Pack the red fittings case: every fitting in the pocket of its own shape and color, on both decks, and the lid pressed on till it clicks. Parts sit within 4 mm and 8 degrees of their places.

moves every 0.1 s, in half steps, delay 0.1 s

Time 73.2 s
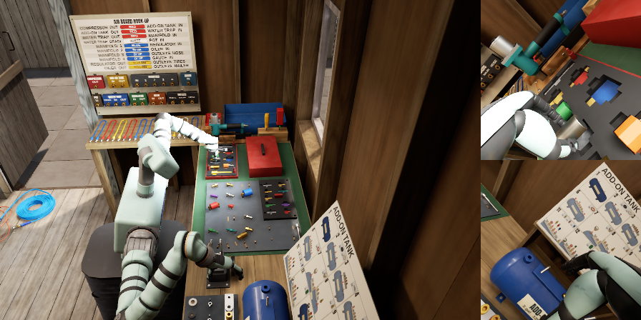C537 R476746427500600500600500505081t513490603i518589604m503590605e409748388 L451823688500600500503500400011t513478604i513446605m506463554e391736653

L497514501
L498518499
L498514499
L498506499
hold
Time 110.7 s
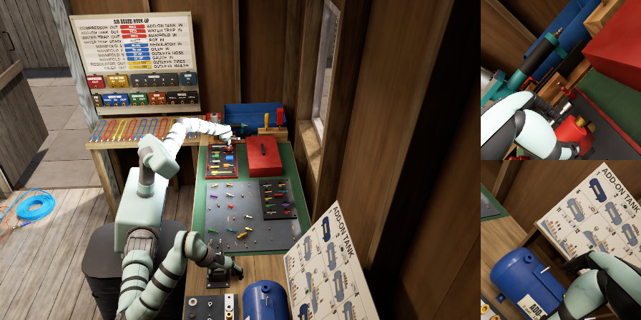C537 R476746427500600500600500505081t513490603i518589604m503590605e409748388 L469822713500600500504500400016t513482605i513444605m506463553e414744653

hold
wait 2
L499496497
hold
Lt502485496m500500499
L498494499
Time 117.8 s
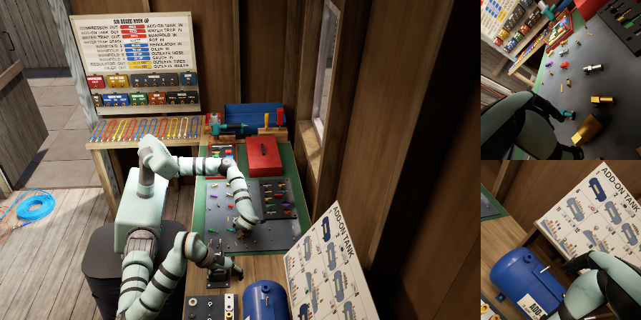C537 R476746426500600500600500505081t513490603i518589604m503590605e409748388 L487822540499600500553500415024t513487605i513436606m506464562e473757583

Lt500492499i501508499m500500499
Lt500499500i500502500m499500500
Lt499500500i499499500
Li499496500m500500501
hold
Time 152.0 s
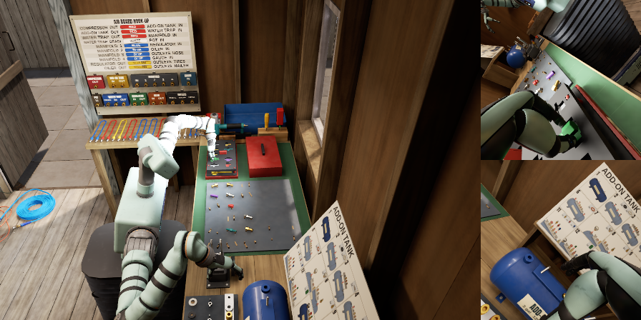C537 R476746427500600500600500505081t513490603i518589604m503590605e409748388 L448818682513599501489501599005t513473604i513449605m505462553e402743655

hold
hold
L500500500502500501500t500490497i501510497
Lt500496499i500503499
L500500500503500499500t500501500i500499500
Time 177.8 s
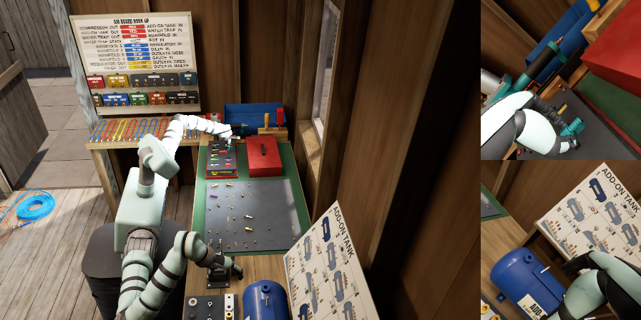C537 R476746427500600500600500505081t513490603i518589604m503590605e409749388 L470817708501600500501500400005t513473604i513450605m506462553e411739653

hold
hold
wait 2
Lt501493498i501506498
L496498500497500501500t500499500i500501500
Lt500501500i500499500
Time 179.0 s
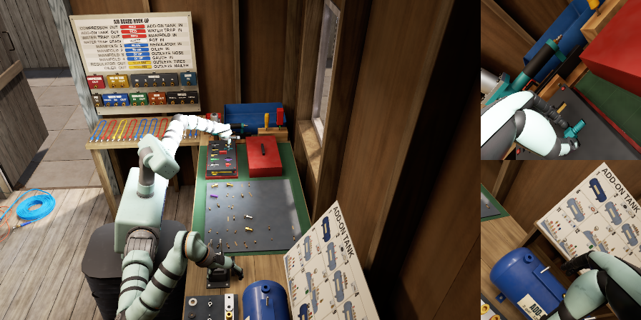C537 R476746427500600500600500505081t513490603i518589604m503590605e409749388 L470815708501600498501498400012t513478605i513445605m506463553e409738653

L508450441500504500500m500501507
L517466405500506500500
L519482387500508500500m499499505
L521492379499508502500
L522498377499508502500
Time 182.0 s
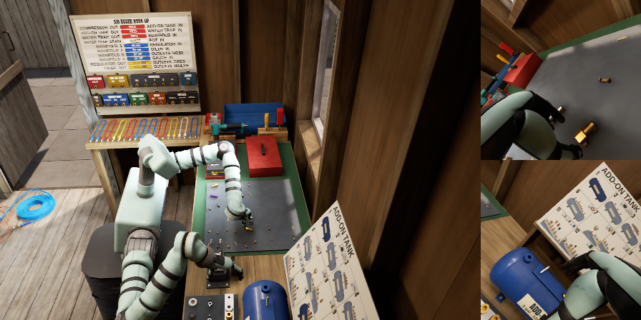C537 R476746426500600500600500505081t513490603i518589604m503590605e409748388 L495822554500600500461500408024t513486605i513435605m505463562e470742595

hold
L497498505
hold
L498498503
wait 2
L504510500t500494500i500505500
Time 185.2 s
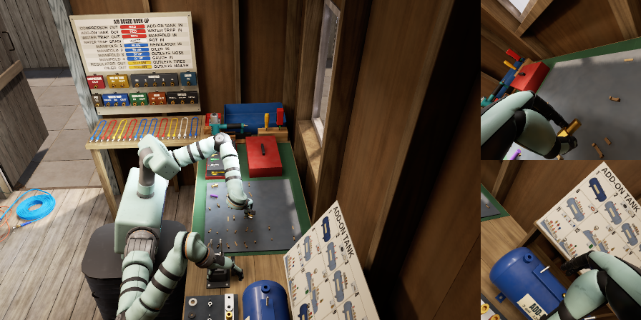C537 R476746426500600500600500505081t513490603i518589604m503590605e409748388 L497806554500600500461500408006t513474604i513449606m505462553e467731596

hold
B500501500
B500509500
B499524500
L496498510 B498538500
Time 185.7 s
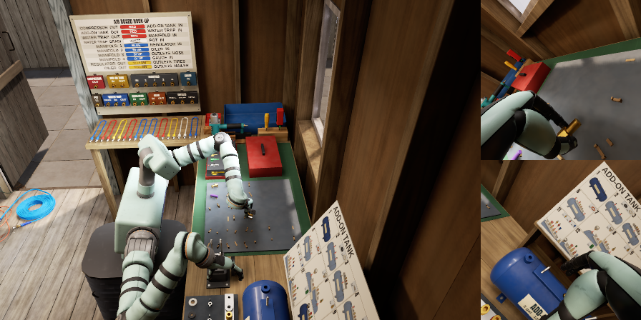C537 R476747429500600501600500505081t513490603i518589604m503590605e408748393 L497806557500600501461501408006t513474604i513449606m505462554e467731601

B498547501
B498550501
B498546500
B498535500
B499519500
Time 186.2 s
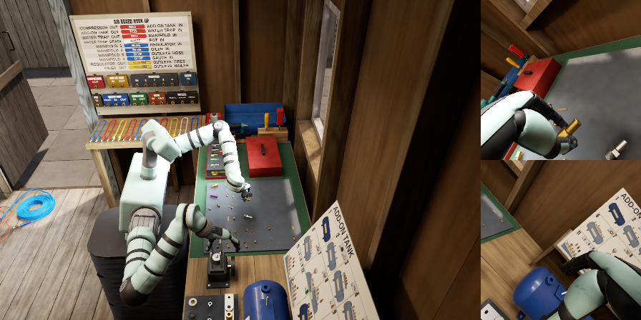C537 R474746458500600499600500505081t513490603i518589604m503590605e406749417 L494806585500600500462500408006t513474604i513449606m505462554e464731625

hold
hold
hold
hold
hold
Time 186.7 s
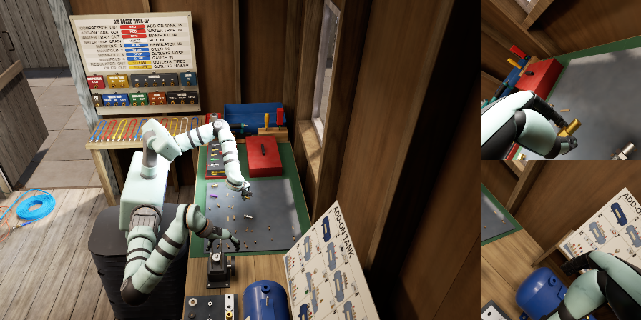C537 R474747456500600500600500505081t513490603i518589604m503590605e406749419 L494806584500600501462500408006t513474604i513449606m505462554e464731627

hold
hold
hold
hold
hold
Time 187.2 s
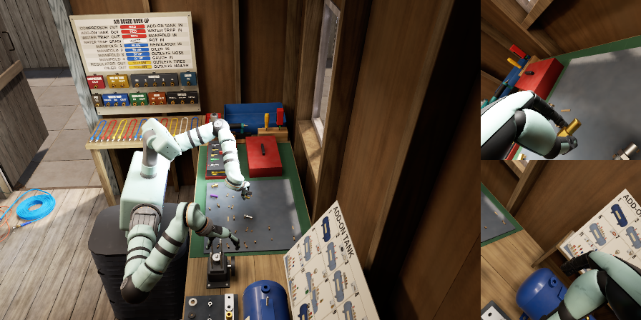C537 R474746457500600500600500505081t513490603i518589604m503590605e406749419 L494806584500600500462500408006t513474604i513449606m505462554e464731627

L493498526
L486498553500498500500
L481496575500496500500i501508497
L478496595500494500500t501491498i501509497
L477498606500492500500t501490497i502511496m500500499
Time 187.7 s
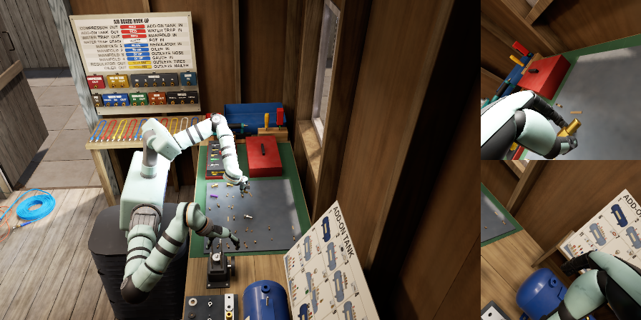C537 R474746457500600500600500505081t513490603i518589604m503590605e406749419 L491806600500600500464500407006t513474604i513449605m505462554e459730640

L475498612500490500500t501488497i502512496
L476498614502488501500t501487496i502513496
L476498614502490501500t501485495i502514495m500500499
L474496613500490500500
L474496613500488500500
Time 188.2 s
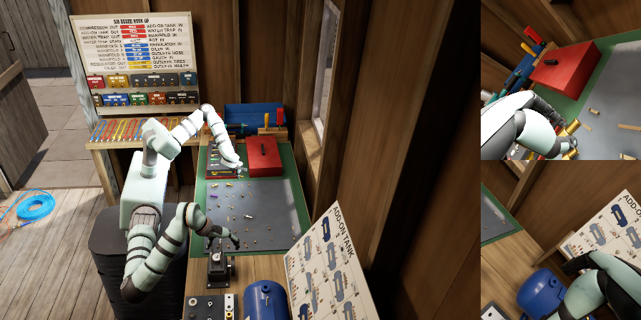C537 R474746457500600500600500505081t513490603i518589604m503590605e406749418 L485806632500600499473499404006t513474604i513449605m505462553e441728664

L474498613502488501500t502486496
L476498614502488501500
L476498614503488499500
L473498615503490499500
L474496613502490501500
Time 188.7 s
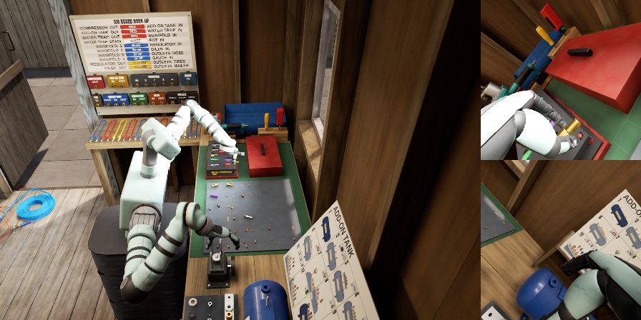C537 R474746457500600500600500505081t513490603i518589604m503590605e406749419 L479806664500600500484500401006t514474604i513449605m505462553e418731678

L475496612500488500500
L477496613501488498500
L476498614503490499500
L476498614503490499500
L475496612503490499500
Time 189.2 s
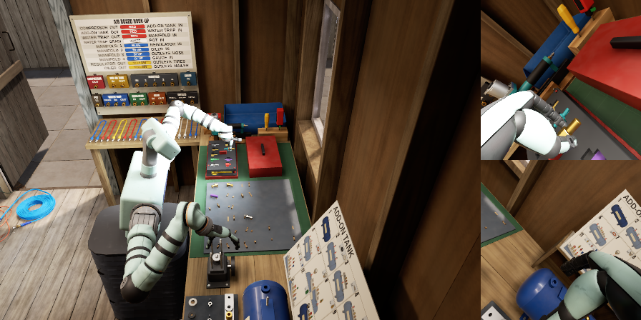C537 R473746457500600500600500505081t513490603i518589604m503590605e406749419 L473806696500600499494499400006t514474605i513449605m505462553e402735683

L476498610503490499500
L478502604500492500500
L482518585500492500500
L489534559503494499500
L495536530
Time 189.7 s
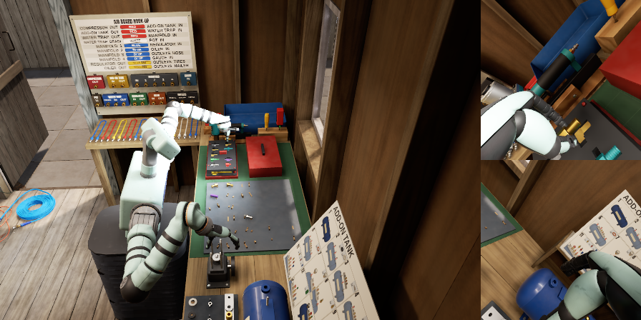C537 R473746457500600500600500505081t513490603i518589604m503590605e406749419 L468811721499600499502499400006t514474605i513449605m505462553e401737684

L500528507
L498514499
Lt500490497i502510496
Lt499494498i501507498
L501496498m500500501
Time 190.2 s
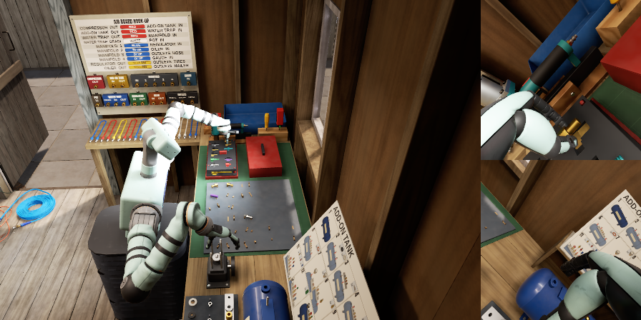C537 R473746457500600500600500505081t513490603i518589604m503590605e406749419 L467816722499600500502500400006t513474605i513449605m505462553e403737684

hold
L501498498
L502500497501500503500
L502504497
L501508498499500502500
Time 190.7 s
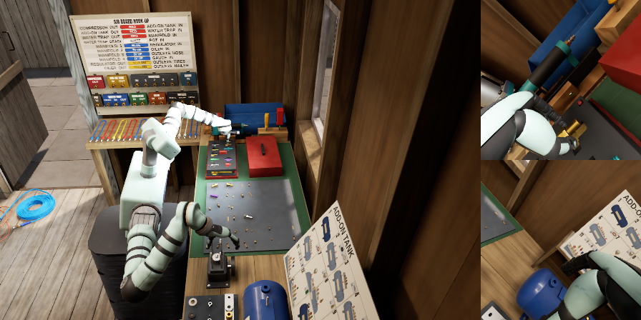C537 R473746457500600500600500505081t513490603i518589604m503590605e406748419 L468816722498600500502500400007t513474604i513449605m505462554e404738684

L498506499
L498504499
hold
Lt501491498i501508497
Lt502490498i502510497
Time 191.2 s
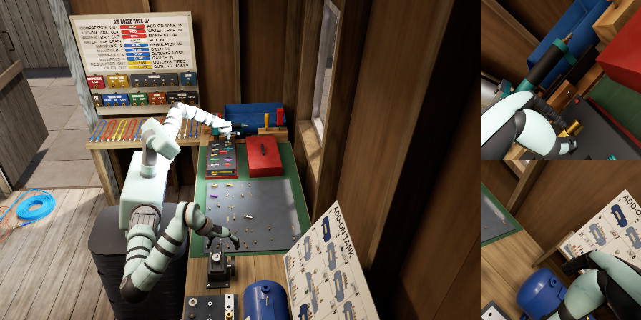C537 R473746457500600500600500505081t513490603i518589604m503590605e406749419 L468818722498600500502500400006t513474604i513449605m505462554e405738684

Lt502489497i502511496
Lt501491498i501509498
L497502501t500497499i500503499
L497502501497500501500t500501500i500499500
L497502501496500500500t500502500i500498500
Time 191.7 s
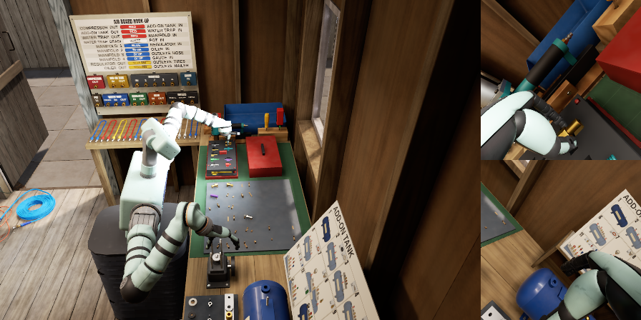C537 R473746457500600500600500505081t513490603i518589604m503590605e406748419 L468818722498600499502499400007t513475605i513449605m505462554e405738684

L497500501496500500500t500502500i500497500
L496498502t500502500i500497500
L497492501t500505499i500492500m500500501
L499470494t500510500i500485500m500501504
L499448483t500508500i500489500m500500504
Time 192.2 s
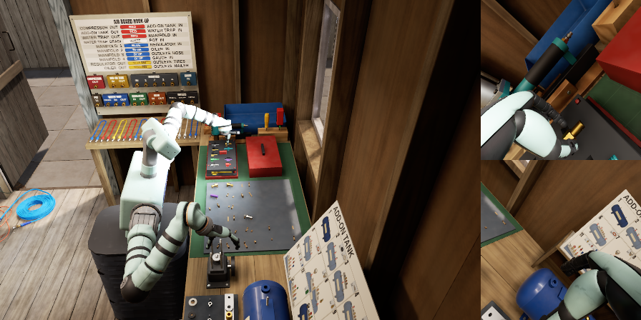C537 R474746457500600500600500505081t513490603i518589604m503590605e406749419 L468815721498600497502497400017t513481604i513441605m505463555e404737684

L507448448500504500500i500494500m500500505
L515462412500506500500m500500505
L520480392500508500500
L523494384500508500500
L524498383500508500500
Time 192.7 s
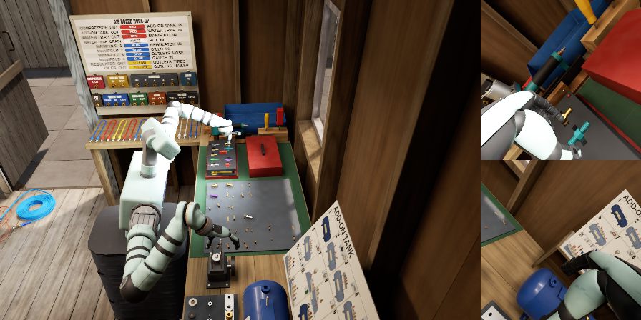C537 R473746457500600500600500505081t513490603i518589604m503590605e406748419 L472807698498600498496498400025t513486605i513435605m505463562e402736683

L522498382500510500500
L522498382498510499500e559488485
L522498382497510501500
L522498382499510502500
L522498382500510500500
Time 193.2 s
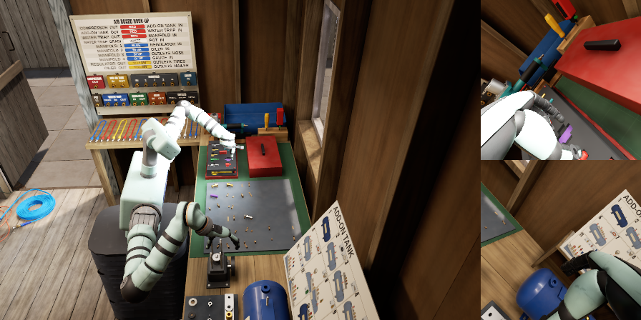C537 R473746457500600500600500505081t513490603i518589604m503590605e406749419 L479807666498600499487499401025t513486605i513435605m505463562e418733679

L522498382498510499500
L520498381498510499500
L519498382500510500500
L521498383500512500500
L521498383498512499500
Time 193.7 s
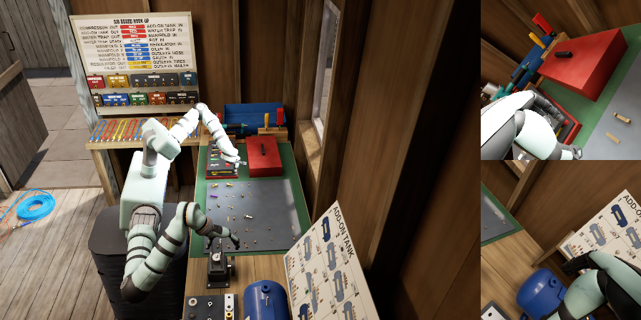C537 R474746457500600500600500505081t513490603i518589604m503590605e406749419 L484807633499600500477500403025t513486605i513435605m505463562e441731665

L521498383498510499500
L521498383498510499500
L522498386498510499500
L522498386498510499500
L522500386498508499500
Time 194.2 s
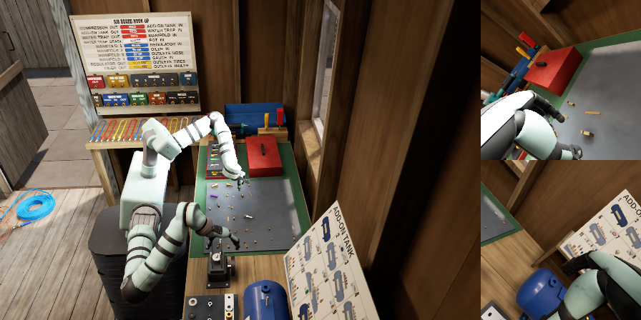C537 R474746457500600500600500505081t513490603i518589604m503590605e406749419 L490807600500600501468500405025t513486605i513435605m505463562e460732640

L519512390498508499500
L519526398498508499500
L513544426498508499500
L508556458498506499500
L503550483
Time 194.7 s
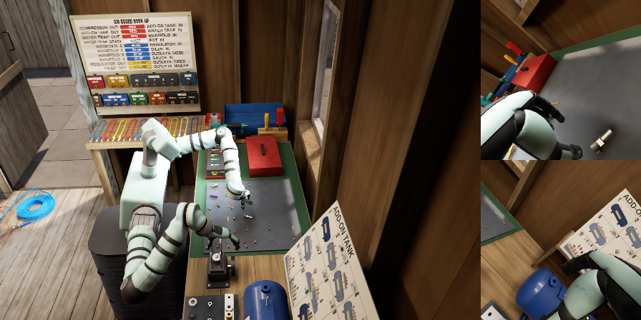C537 R474746457500600500600500505081t513490603i518589604m503590605e406748419 L495817576499600501462501408025t513486605i513435605m505463562e468741618

L501534498
L499516502499502497500
hold
L498498503
hold
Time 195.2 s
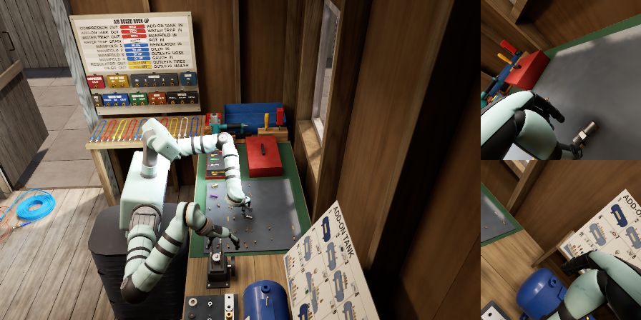C537 R473746457500600500600500505081t513490603i518589604m503590605e406749419 L495822575500600501461501408025t513486605i513435605m505463562e469744616

L499500502t500497500i500502500
L504510500t500494500i500505500
L510520499
L508524498499500502500t500495500i500504500
L504526498t500496500i500504500e503532495
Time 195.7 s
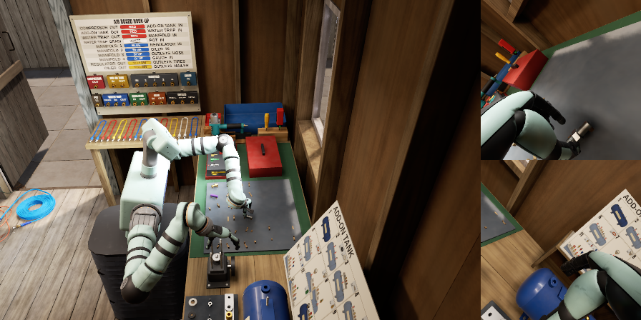C537 R474746457500600500600500505081t513490603i518589604m503590605e406749419 L497827575499600500461500408017t513481605i513439605m505463562e469748615

L500520500t500496500i500504500
L499512502t500496500i500504500
Lt500495500i500504500
Li500504500
Lt500495500i500504500
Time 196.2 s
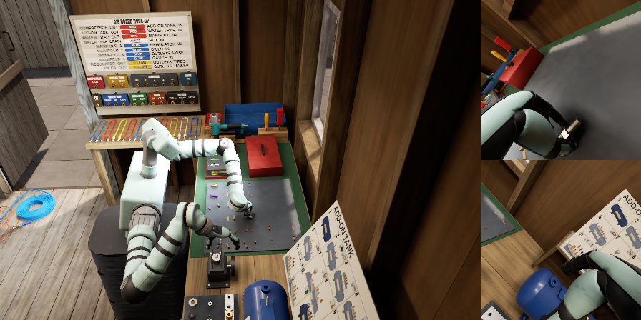C537 R473746457500600500600500505081t513490603i518589604m503590605e406748419 L497830574499600500461500408008t513475605i513445605m505463562e470751615

L498498503t500495500i500504500
Lt500499500i500501500
Lt500494498i500505498
Lt500489496i501510497m500500497
Lt501486495i502512496
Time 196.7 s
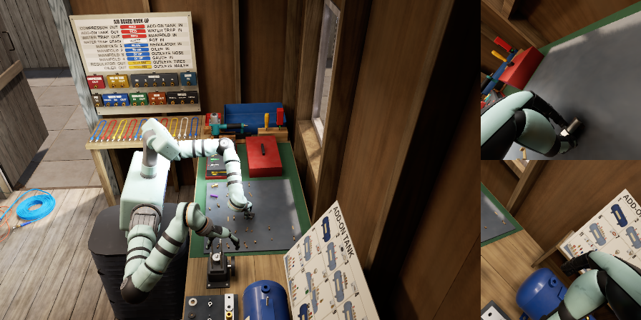C537 R474746457500600500600500505081t513490603i518589604m503590605e406748419 L497830575499600500461500408005t513473605i513447605m505463561e470751615

L499494502
L497472501t501486496i502512496m500500497
L497448505t501487496
L491426522500496500500m500500497
L483414542500494500500
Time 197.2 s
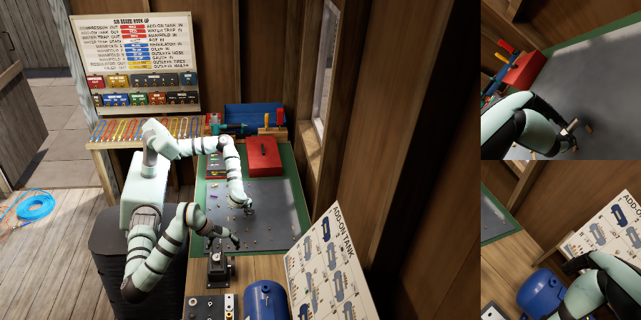C537 R474746457500600500600500505081t513490603i518589604m503590605e406748419 L496820577500600500462500407005t513472604i513447605m505463557e468743618

L474424568500494500500
L466444592500492500500i502513496m500500498
L462466606502490501500e463474593
L462484610502490501500e458488594
L461494612502490501500m500499498e450492596
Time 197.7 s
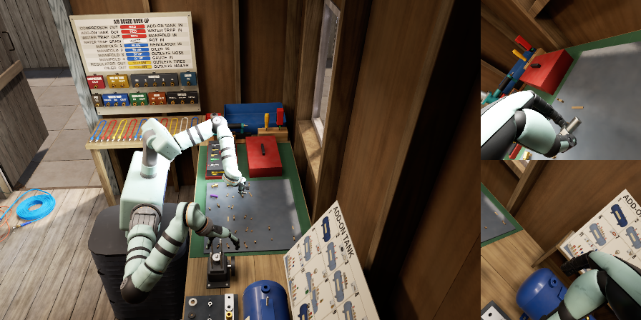C537 R474746457500600500600500505081t513490603i518589604m503590605e406748418 L488807601501600500469500405005t513472604i513447605m506463554e459732642

L460496614502490501500e443492592
L461498612502490501500
L458498613502490501500
L457500615502490501500
L458498613502490501500
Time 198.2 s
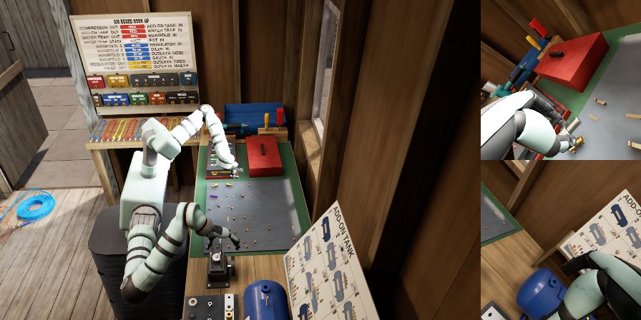C537 R473746457500600500600500505081t513490603i518589604m503590605e406749418 L478807632500600500478500403005t513472604i513447605m506462553e439730666

L460498614502490501500
L461498612500490500500
L459498611500490500500
L458498613502490501500
L461498612502490501500
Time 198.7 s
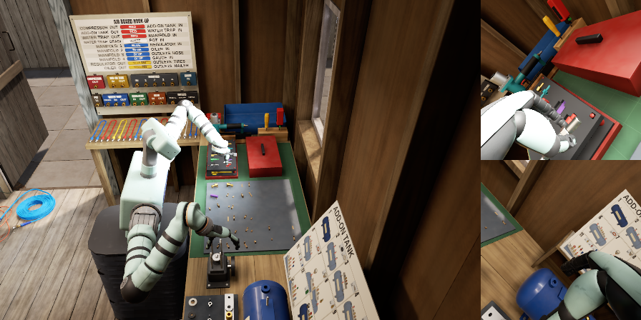C537 R473746457500600500600500505081t513490603i518589604m503590605e406749419 L468807663500600499487499401005t513472604i513447605m506462553e410733682

L461498612503490499500
L458498613503490499500
L459496611502492501500
L459498611502492501500
L461498612503492499500
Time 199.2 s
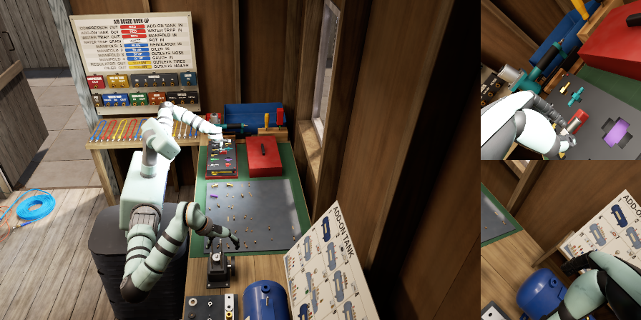C537 R473746457500600500600500505081t513490603i518589604m503590605e406748419 L457807694499600499495499400005t513472604i513447605m506462553e387737684

L461496612503492499500
L460500605503492499500
L468512586501494498500
L477526563501494498500
L486530534
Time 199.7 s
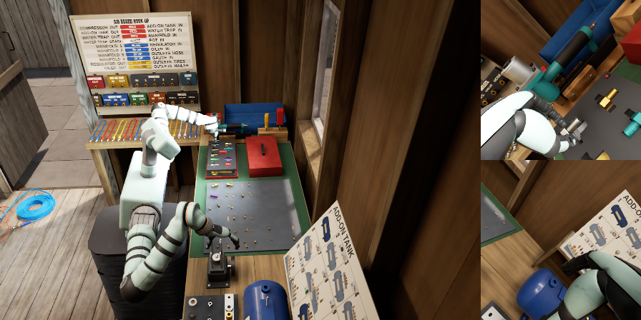C537 R473746457500600500600500505081t513490603i518589604m503590605e406748419 L449811720500600499502499400005t513472604i513447605m506462553e381738683

L495526511
L499514502
hold
hold
hold
hold
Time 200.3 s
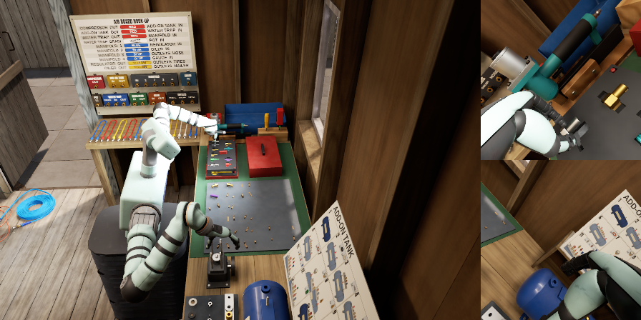C537 R473746457500600500600500505081t513490603i518589604m503590605e406748419 L449815721500600500502500400005t513472604i513447605m506462553e383738684

hold
L499496497
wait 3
L498500496500498500500
L498502496499496497500
L498506496
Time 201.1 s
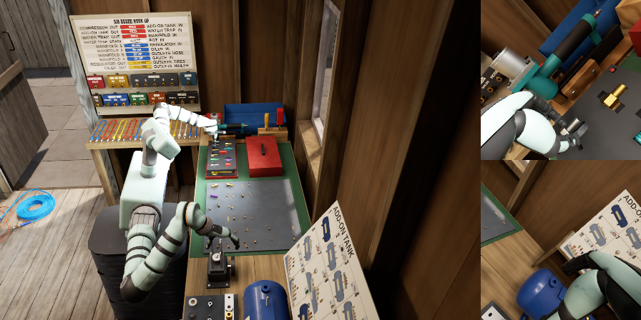C537 R473746457500600500600500505081t513490603i518589604m503590605e406748419 L449816721500600500503500400005t513472604i513447605m506462553e383738684

L497510498
L498508499
L498504499
hold
L498500499
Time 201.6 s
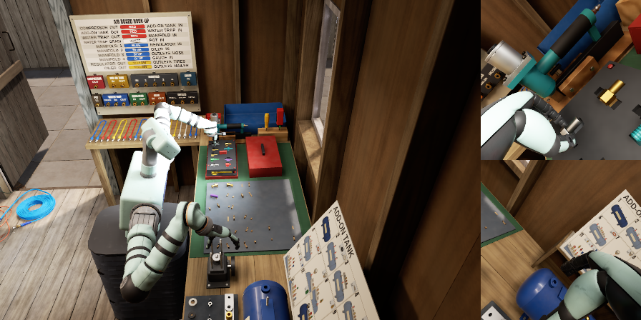C537 R473746457500600500600500505081t513490603i518589604m503590605e406748419 L449818720501600500504500400005t513472604i513447605m506462553e384738684

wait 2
L499500502t500494498i501507498
L499500502498500499500t500501500i500501500
L499500502497500501500i500499500
L499500502497500501500t500502500i500498500
L497498501t500503500i500498500
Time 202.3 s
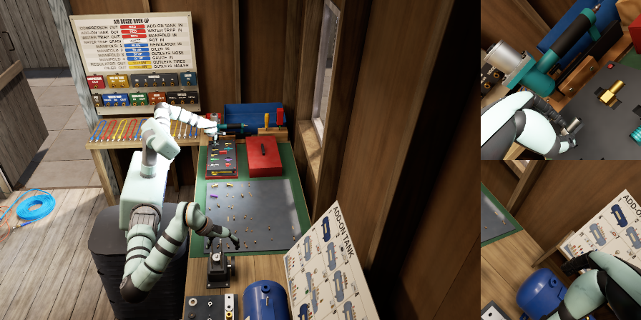C537 R473746457500600500600500505081t513490603i518589604m503590605e406748419 L449818721501600498504498400007t513473604i513445606m506462553e384738684

L498490499t500503500i500498500
L499468494500498500500t500511500i500492499m500501503
L499446483t500512500i500489499m500502506
L499450445500494500500i500493500m500502506
L502464407500488500500t500505500m500501506
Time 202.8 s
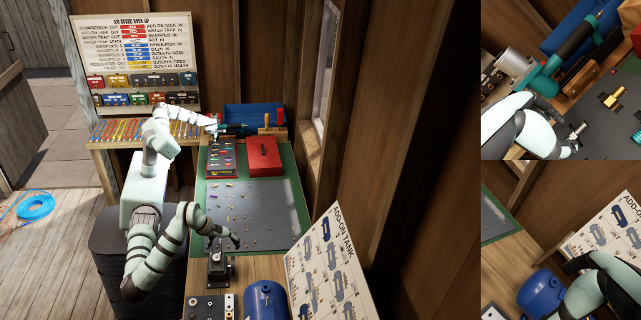C537 R473746457500600500600500505081t513490603i518589604m503590605e406748419 L449810717501600498505498400021t513483604i513436605m506463557e380737683

L504480387500484500500m500500504
L504494380499484502500
L504498377501484503500m500499502
L504498377501482503500
L504500377499480502500
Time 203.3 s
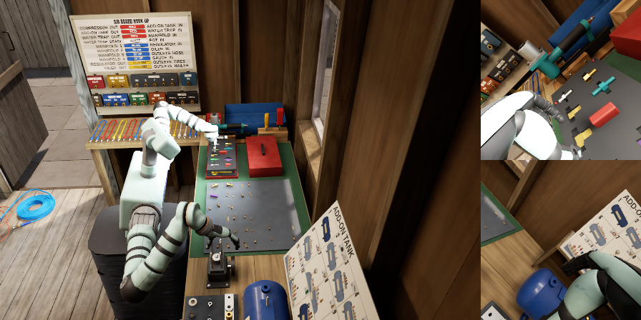C537 R474746457500600500600500505081t513490603i518589604m503590605e406748419 L450807686502600500520499402025t513486604i513435605m506463562e389735684

L503500374499480502500
L503498374499482502500
L504500377498482503500e617500483
L504510380498482503500
L503522386499484502500
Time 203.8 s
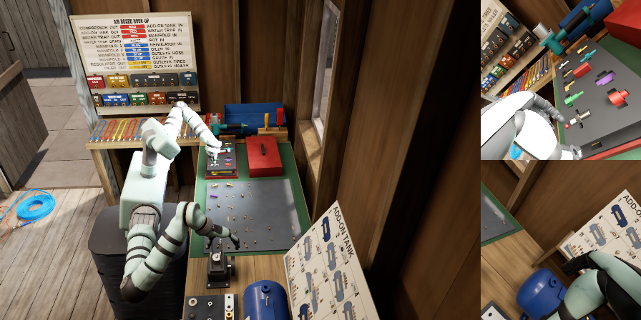C537 R473746457500600500600500505081t513490603i518589604m503590605e406748419 L450808652501600500537500407025t513486604i513435605m506463563e419736680

L500542413499486502500
L499558445499490502500
L498554473497494501500
L498538492
L497518498
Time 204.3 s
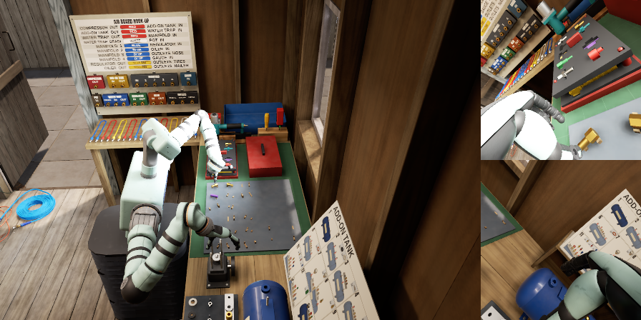C537 R474746457500600500600500505081t513490603i518589604m503590605e406749419 L451820635500600501546501411025t513486604i513435605m506463563e437746673

L497504501
hold
hold
L505510503500498500500t500497500i500503500
L512522507t500495500i500505500
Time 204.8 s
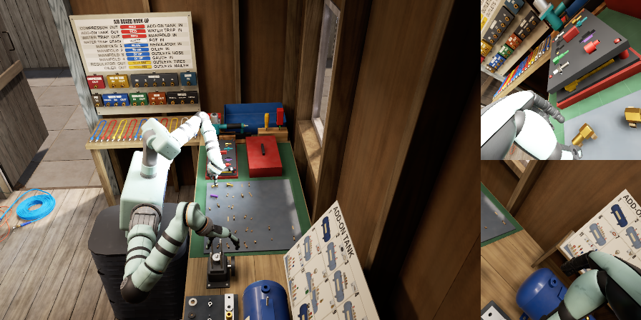C537 R473746457500600500600500505081t513490603i518589604m503590605e406749419 L451822635500600500546500411025t513486604i513435605m506463563e437748673

L509526508i500505500
L504526505t500496500i500505500
L501520503t500496500i500505500
L499512502t500496500i500505500
L497504501t500496500i500505500
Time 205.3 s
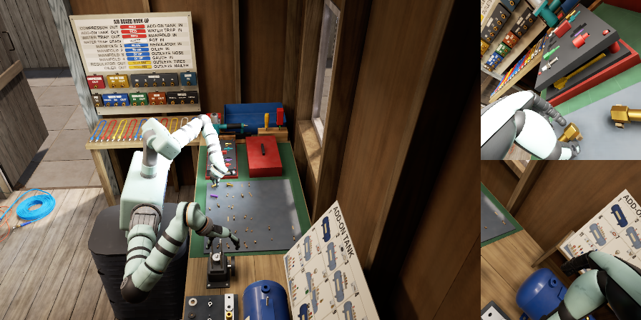C537 R474746457500600500600500505081t513490603i518589604m503590605e406749419 L453830636499600500546500411015t513480604i513443605m506463563e438752672

Lt500496500i500505500
Lt500496500i500506500
Lt500496500i501506500
Lt500496500i501507500
Lt500498499i501505498
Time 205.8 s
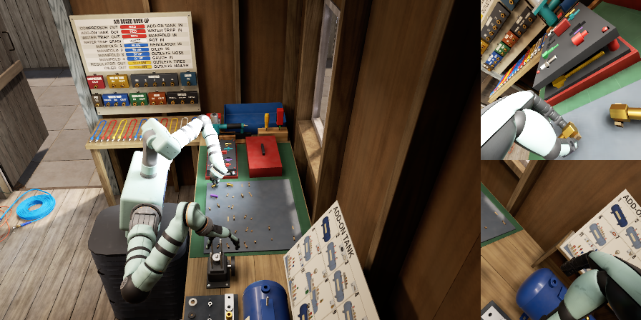C537 R473746457500600500600500505081t513490603i518589604m503590605e406749419 L453830636500600500546500411008t513476605i513448606m506463563e438752672

Lt501493498i502509497m500500498
Lt501488496i502514494m500500497
L500494500t501493498i501508497
L500474500t501492498i501509497m500500497
L500448504500494500500t501495499i501505499m500500497
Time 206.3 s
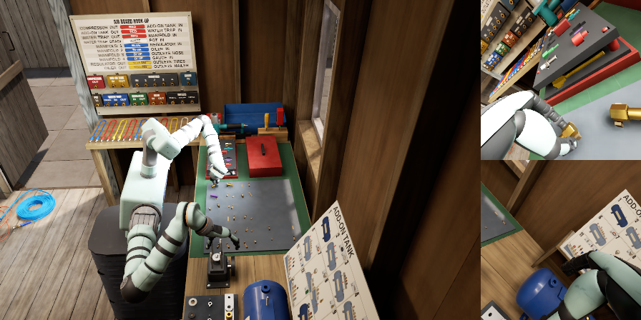C537 R474746457500600500600500505081t513490603i518589604m503590605e406749419 L453829636500600500546500411007t513476604i513450605m506463560e438750672

L496430518500466500500
L494422536500438500500t500493498i501507498m500500497
L493432552500426500500t500492498i501508497
L493450564500424500500t501490497i502510496m500500498
L493468571500422500500t501489497i502511496m500500498
